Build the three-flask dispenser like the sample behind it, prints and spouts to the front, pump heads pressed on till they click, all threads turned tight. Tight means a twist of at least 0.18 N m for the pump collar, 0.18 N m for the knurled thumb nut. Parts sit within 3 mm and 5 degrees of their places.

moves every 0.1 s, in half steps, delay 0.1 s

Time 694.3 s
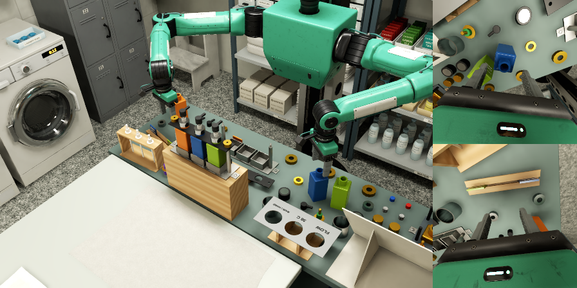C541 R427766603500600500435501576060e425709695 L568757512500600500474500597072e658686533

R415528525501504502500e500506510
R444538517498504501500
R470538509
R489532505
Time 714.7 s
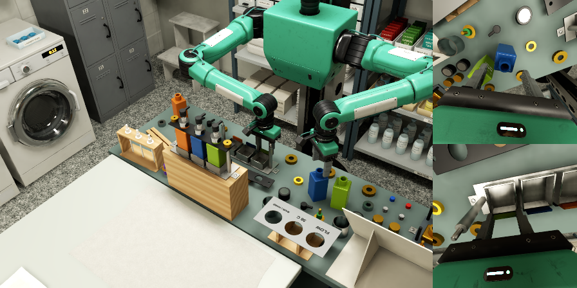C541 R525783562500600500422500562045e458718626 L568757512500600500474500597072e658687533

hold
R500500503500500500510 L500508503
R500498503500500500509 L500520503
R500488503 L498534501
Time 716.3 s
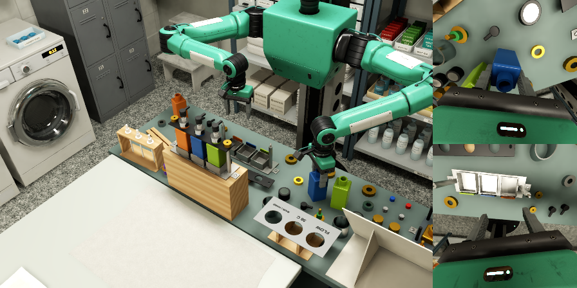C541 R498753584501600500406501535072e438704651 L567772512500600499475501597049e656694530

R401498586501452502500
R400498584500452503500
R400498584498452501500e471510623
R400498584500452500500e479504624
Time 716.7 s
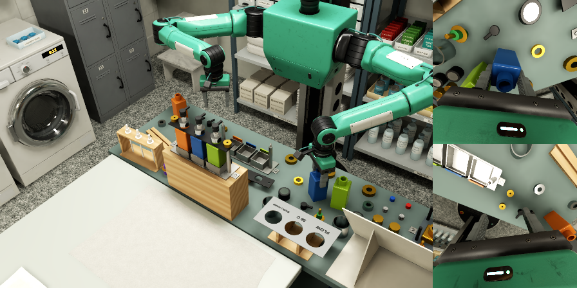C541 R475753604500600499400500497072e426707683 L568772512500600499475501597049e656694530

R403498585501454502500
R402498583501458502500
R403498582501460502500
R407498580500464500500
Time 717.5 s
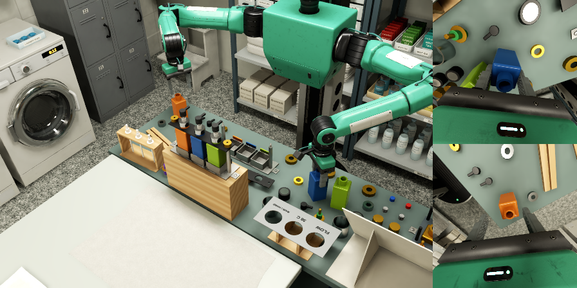C541 R440754633501600500413501451072e427711723 L567772512500600499475501597049e656693530

R486518512
R496510505498498501500
L501498502
hold
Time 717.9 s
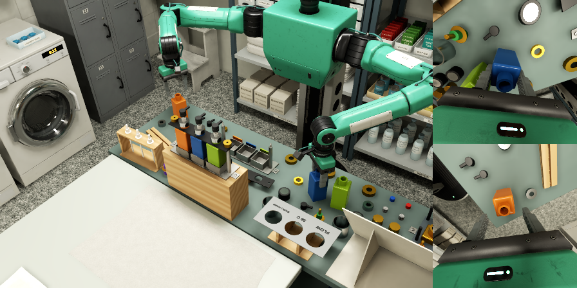C541 R437758635501600499414500449072e428712728 L567772512500600499475501597049e656693530

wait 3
R503500500
R504500499 L503498500
hold
hold
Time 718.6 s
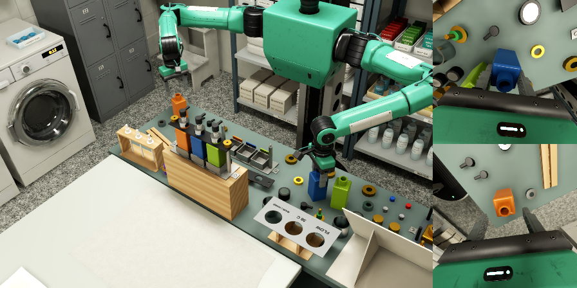C541 R437758635500600499414500449072e428712728 L567772512500600499475501597049e656693530

hold
L501486502
L501470502
L501446502
L500424503
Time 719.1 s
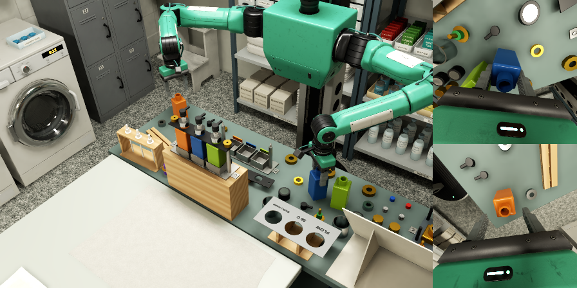C541 R437758635500600499414500449072e428712728 L568768512500600500475501597049e657692531

L492402510500502500500
L479398522500506500500e483462504
L453416545500516500500e460454499
L429442566500524500500e434456492
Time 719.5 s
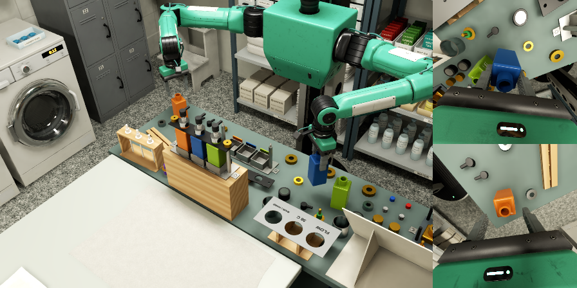C541 R437758635500600499414500449072e428712728 L565751514500600499477501597049e657687532

Re498492494 L417454577500534500500e423462490
L416456578501538502500e419464493
L415462581501544502500e411466494
L415472581501546502500e407472496
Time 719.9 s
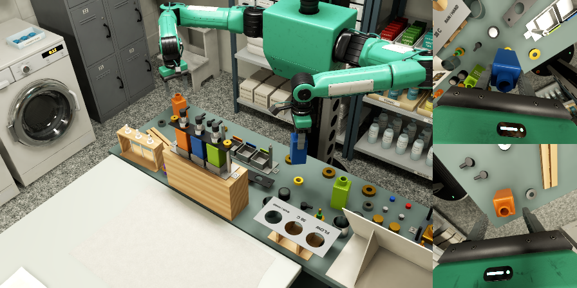C541 R437758635500600499414500449072e428711728 L549740529500600499500501600049e642678531

L412484583501548502500
L410492584500548500500
L410498584500546500500
L413504582501544502500e393494511
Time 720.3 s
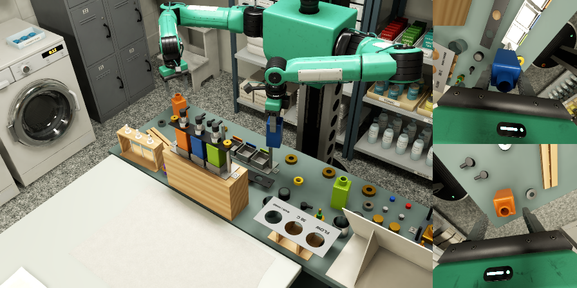C541 R437758635500600499414500449072e428711728 L530736546500600500534500594049e622673531

L420524578501536502500e397504513
L430544568501528502500e406516512
L449570550501518502500e424530507
L469584529501510502500
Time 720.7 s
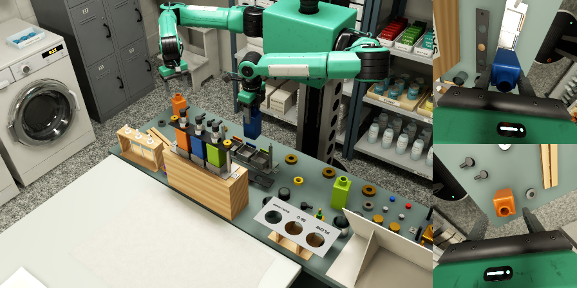C541 R437758635501600499414500449072e428711728 L512742563500600500558500581049e600673533

L489580512
L501564504
L506542501
L504524499
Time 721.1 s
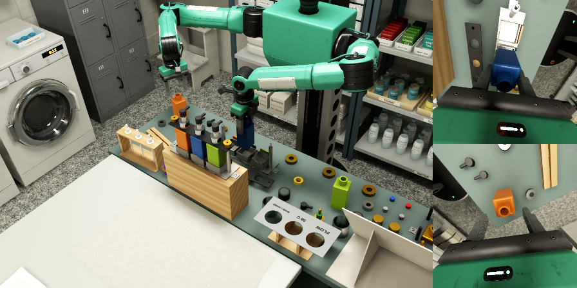C541 R437758635501600499414500449072e428711728 L508759567500600501562500579049e592682532

L503510500
R503498500
hold
hold
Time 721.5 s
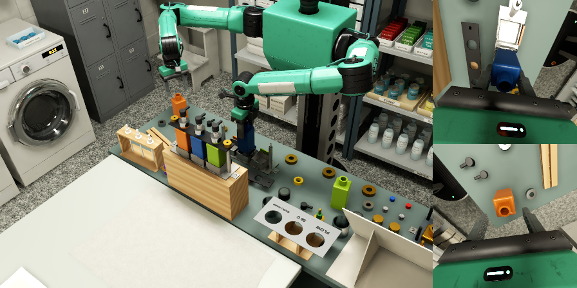C541 R437758635501600499414500449072e428711728 L508762567500600501562500579049e592683532

hold
hold
L503498498
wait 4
L504502499500502500500
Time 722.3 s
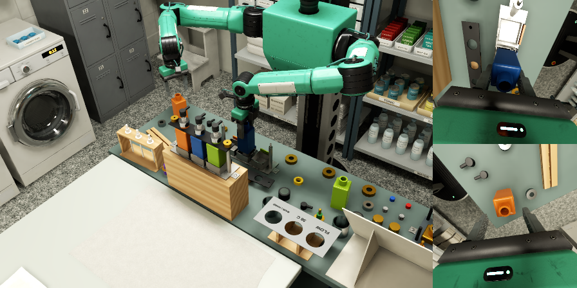C541 R437758635501600499414500449072e428711728 L508762567500600501562500579049e592683532

L503506498
L503508498500502500500
L503508500
L503510500
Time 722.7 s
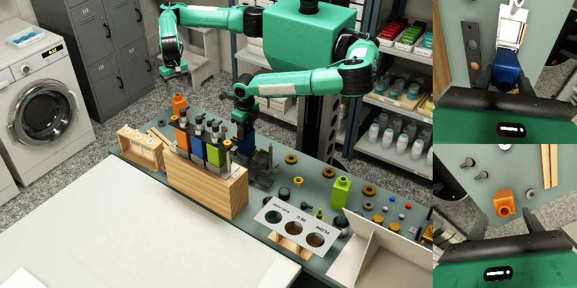C541 R437758635501600499414500449072e428711728 L508763566500600501563500578049e592684532

L503510500
L503510500
L503510500
L503510500
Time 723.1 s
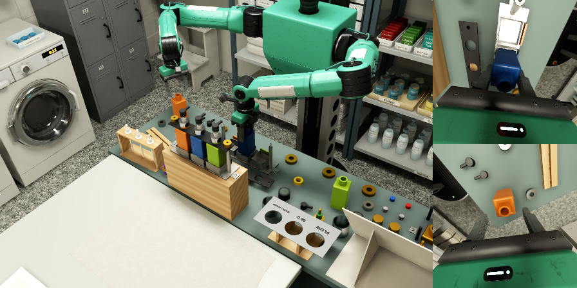C541 R437758635501600499414500449072e428711728 L508766566500600501563499578049e591685531

L503508500
L503508500
L503508500
L503510500
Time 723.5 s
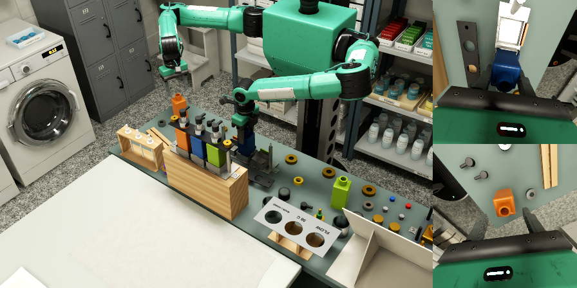C541 R437758635501600499414500449072e428711728 L508768566500600501563500578049e591686531

L503510500
L503510500
L503508500
L503506500
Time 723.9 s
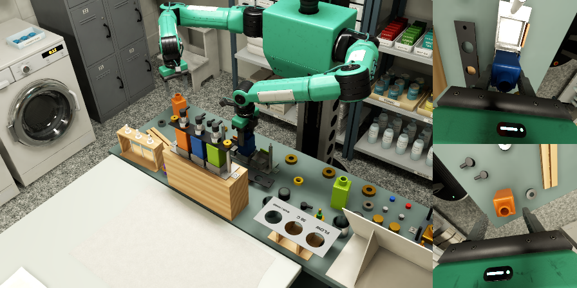C541 R437758635501600499414500449072e428711728 L508771566500600501563499578049e590688531

hold
hold
R503508500 L504502499500500500511
R503520500501500502500 L504500499
R503534500 L503488500e500490503
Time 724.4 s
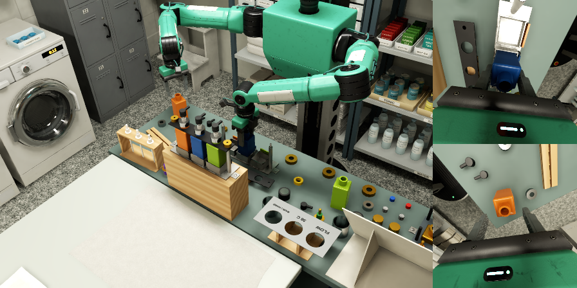C541 R437760635501600499414500449072e428712728 L508771566500600500563500578060e590688531

R503542498501500502500 L503468500
R503542500 L504440499
R503538500 L513422491500496500512
R503530500 L544430465500480500500
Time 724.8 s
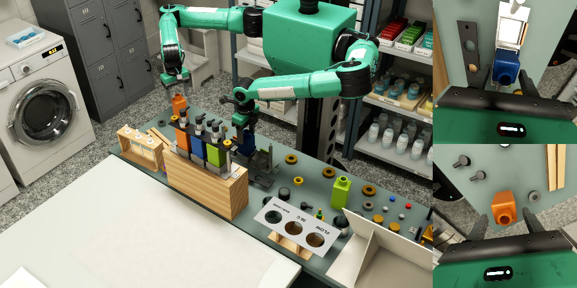C541 R437767635500600500414500449072e428714728 L508765566500600500563500578060e592684532

R504522499 L579454438500464500500
R504512499 L599476421500450500500e612486483
R504506499500498500474 L603488416500440500500e616492488
R501502502 L599494419500432500500e612500493
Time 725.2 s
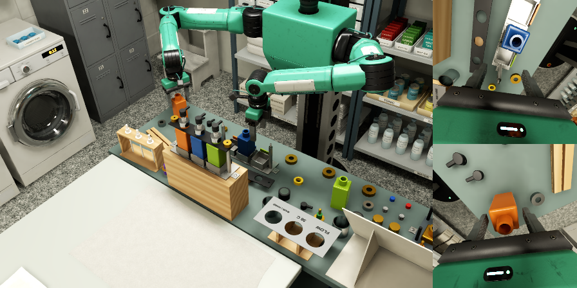C541 R437773635500600500414500449072e428715728 L522754555500600500543500590072e610679529

R501500502 L598494420500426500500e609502499
L600494420499422498500
L598494420499422498500
R503500500500500500495 L598494420499422498500
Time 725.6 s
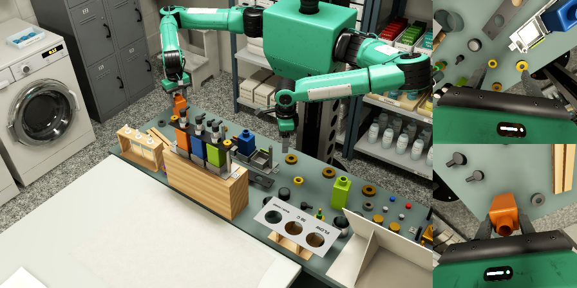C541 R437773635500600500415500448049e428715728 L542753537499600500491500600072e634679529

L599494419500422500500e590516518
L599494419500426500500
R501500502 L599494419499430498500
L594498422500438497500
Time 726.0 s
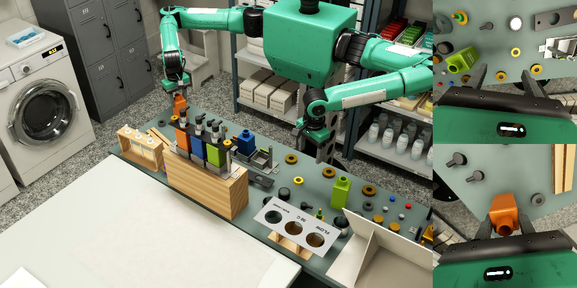C541 R437773635500600500415500448049e428715728 L566752517499600500433500575072e660685534

L586502431499450498500e556542514
L569510445499464498500
L554520458499476498500
L532522476499488498500
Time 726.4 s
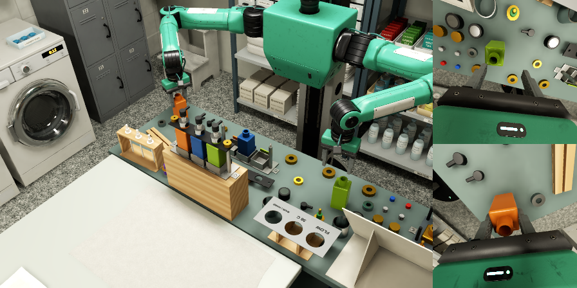C541 R437773635500600500415500448049e428715728 L581753505500600500413500550072e669692537

L515518490
L503510498
L501502502
hold
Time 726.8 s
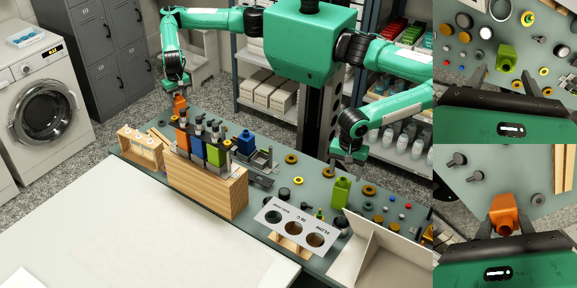C541 R437773635500600500415500448049e428715728 L585757501501600500411500545072e671694537

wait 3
L500498503
L498498504
hold
hold
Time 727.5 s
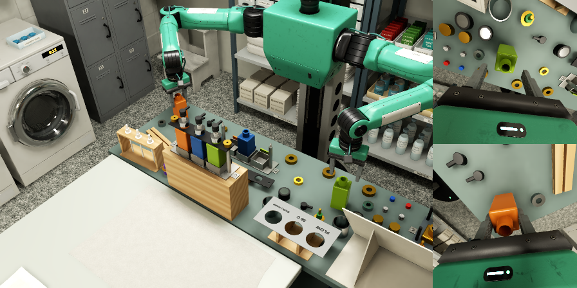C541 R437773635500600500415500448049e428715728 L585757501501600500411501545072e671694537

hold
R501486502
R501470502
R501440502 L501498502
R503414500
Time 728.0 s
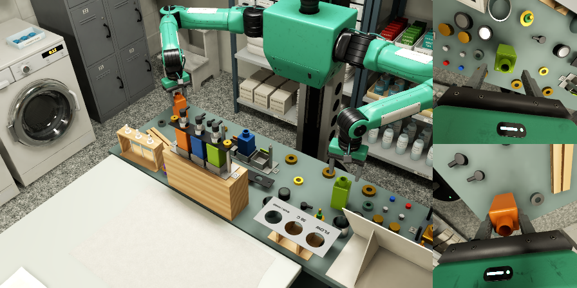C541 R437769635500600500415500448049e428714728 L585757501501600500411501545072e671694537

R514400488
R529400472501498502500
R556424447501492502500e484472421
R577452425500488500500e484474397
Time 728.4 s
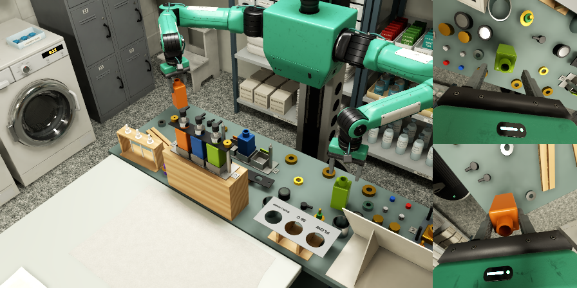C541 R441749631499600500415500447049e426708718 L585757501501600500411501545072e671694537

R588468412500484500500e488478384
R589470411499482498500e496478379
R590468413499482498500e505474377
R589466414497482500500
